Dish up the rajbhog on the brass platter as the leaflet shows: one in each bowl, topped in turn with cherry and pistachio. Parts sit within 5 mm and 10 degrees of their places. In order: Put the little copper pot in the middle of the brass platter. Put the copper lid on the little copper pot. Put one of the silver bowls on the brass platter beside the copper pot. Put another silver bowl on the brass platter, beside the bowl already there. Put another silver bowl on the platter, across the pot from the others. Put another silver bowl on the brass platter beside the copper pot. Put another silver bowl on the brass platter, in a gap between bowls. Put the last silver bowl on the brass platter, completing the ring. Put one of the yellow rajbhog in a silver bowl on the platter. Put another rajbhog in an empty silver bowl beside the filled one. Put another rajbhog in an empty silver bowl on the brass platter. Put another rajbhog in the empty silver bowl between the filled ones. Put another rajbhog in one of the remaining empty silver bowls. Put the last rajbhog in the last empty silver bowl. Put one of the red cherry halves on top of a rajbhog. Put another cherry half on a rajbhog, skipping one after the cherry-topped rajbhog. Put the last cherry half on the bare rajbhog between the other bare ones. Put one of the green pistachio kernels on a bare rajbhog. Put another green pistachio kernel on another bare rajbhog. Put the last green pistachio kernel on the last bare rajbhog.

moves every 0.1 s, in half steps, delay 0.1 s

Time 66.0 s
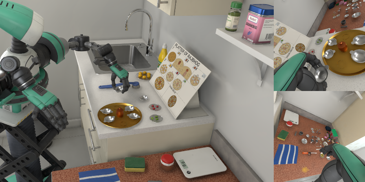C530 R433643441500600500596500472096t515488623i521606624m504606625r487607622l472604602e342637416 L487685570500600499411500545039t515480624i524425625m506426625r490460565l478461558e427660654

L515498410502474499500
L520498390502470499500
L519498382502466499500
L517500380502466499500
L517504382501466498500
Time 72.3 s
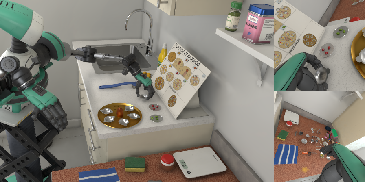C530 R433643440500600500596500472096t515488623i521606624m504606625r487607622l472604602e341637416 L520698581500600500405500532043t515483625i524426625m506425625r490460565l479461559e435668644

L436480454500462500500
L428490448500460500500m500501500
L426494447501460502500
L426498447501460502500
L426500447500460500500
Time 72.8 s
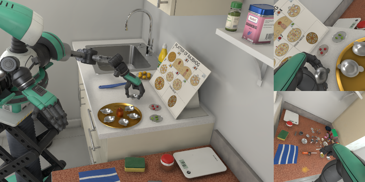C530 R433643440500600500596500472096t515488623i521606624m504606625r487607622l472604602e341637416 L505694570500600500400500502042t515482625i524426625m506425625r490460565l479461559e437671641

L426504447500460500500
L428510448501462502500e529530437
L443518456502468501500e531508451
L460524470502474501500e532476476
L479522485501484502500e521472494
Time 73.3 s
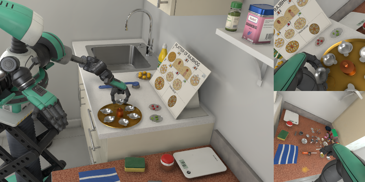C530 R433644440500600500596500472096t515488623i521606624m504606625r487607622l472604602e342637416 L486697557501600500406501467042t515482625i524426625m506425625r490460565l479461559e445676627

L493516496501492502500e508486500
L498510501
hold
hold
hold
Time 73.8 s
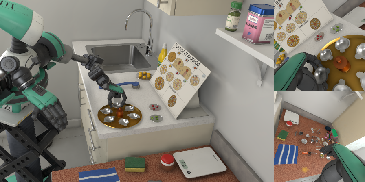C530 R433643440500600500596500472096t515488623i521606624m504606625r487607622l472604602e341637416 L484700556500600500408500462042t515482625i524426625m506425625r490460565l479461559e446674627

L500504500500502500500t500499500
L498508501500504500500t499500500m500501500
Lt500501500i500499500m500499500
L500500500t500502500i500498500m500498500
L499486498t500503500i500497500m500497500
L499472498500498500500t500504500i500495500m500495500e512480499
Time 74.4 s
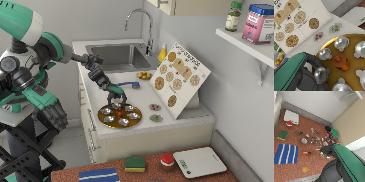C530 R433643440500600500596500472096t515488623i521606624m504606625r487607622l472604602e341637416 L484701556500600500407500463044t515483625i524425625m506424625r490460565l479461559e446674628

L502460506500488500500t500509500i500490500m500491500r500500501l500500501e531430505
L507454517500474500500t500513500i500486500m500487500e539390511
L513454531500464500500t500516500i500484500m500484500e529386514
L517458543500460500500t500517499i500484500m500483500e513402515
L519468549500460500500t500514498m500485499e501422518
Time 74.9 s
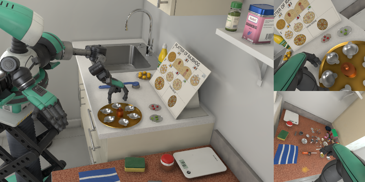C530 R433644440500600500596500472096t515488623i521606624m504606625r487607622l472604602e342637416 L486691560500600500416500446081t515501625i524405626m506406626r490460566l479461559e452652630

L519476549500464500500i500492498e496438516
L512486532500476500500m500496500e497464509
hold
L501498502
hold
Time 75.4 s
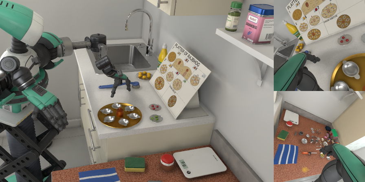C530 R433643440500600500596500472096t515488623i521606624m504606625r487607622l472604602e342637416 L489687568500600500429500429096t515512623i524398625m506394625r490460566l479461559e452643632

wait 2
Li499496499m500501500
Li497496499m499517499
Li494497499m498544487
Li493500499m499556463
Lm501538456
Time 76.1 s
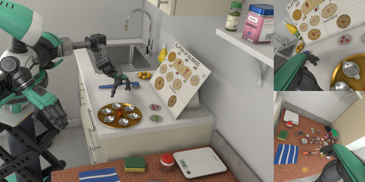C530 R433644440500600500596500472096t515488623i521606624m504606625r487607622l472604602e341637416 L489687568500600500429500430091t515512623i520395624m505417623r490460566l479461559e452643632

Lm501516469
Li499499500
Lm500502493
hold
hold
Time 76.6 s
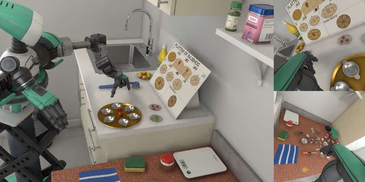C530 R433643440500600500596500472096t515488623i521606624m504606625r487607622l472604602e341637416 L489687568500600500429500430072t515512623i515394623m506456577r490460566l479461559e452643632

L506500513500498500500t500490502i500505502e493490512
L512500532500496500500t500484502i500511502e485482521
L522500560500492500500t500485501i500511501e472484540
L530500581501488502500t500490500i500512500
L535500596501486502500t500491500i500511500
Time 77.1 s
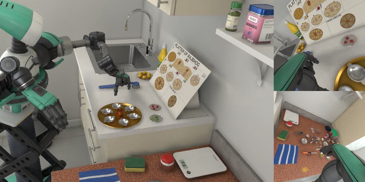C530 R433644440500600500596500472096t515488623i521606624m504606625r487607622l472604602e342637416 L491687574500600500431500428052t515498625i515405626m506457574r490460566l479461559e449641637

L539498603500484500500t500488500i500512500
L539500605499484498500t500489500i500512500
L539500605500484500500t500501500i500503500
L539500605502484499500t501492499i501509499m500500499r500500499l500500499
L540500607502484499500t500501500i500502500m501500500r500500501l500499500
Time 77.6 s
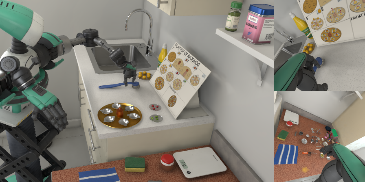C530 R433643440500600500596500472096t515488623i521606624m504606625r487607622l472604602e342637416 L501687600499600499441499419030t515484625i515421626m506457574r490460566l479461559e437642649

L540500607500484500500t500497500i499504500r500500501e468494524
L540500607500484500500t500493499i500507499r499500500
L539498605501484498500t501479495i502520495m500500497r500500497l501500498
L538502606501484498500t500499500i500499500m499500500r500499500l500501500
L539502605502484499500t500507501r500500501
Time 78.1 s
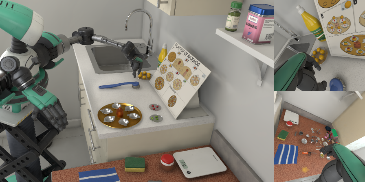C530 R433644440500600500596500472096t515488623i521606624m504606625r487607622l472604602e341637416 L513687630500600500454500411007t516470622i516438623m507457572r490460565l479460558e430641655

L541502605500484500500
L540510601499484498500
L537520596501484498500
L529530577502488499500
L523534556502490499500
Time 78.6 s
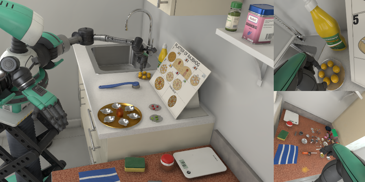C530 R433643440500600500596500472096t515488623i521606624m504606625r487607622l472604602e341637416 L522689654500600499466499406024t515480624i515427625m506457574r490460566l478461559e431642654

L513530531
L506520515501496498500
L504510505
hold
hold
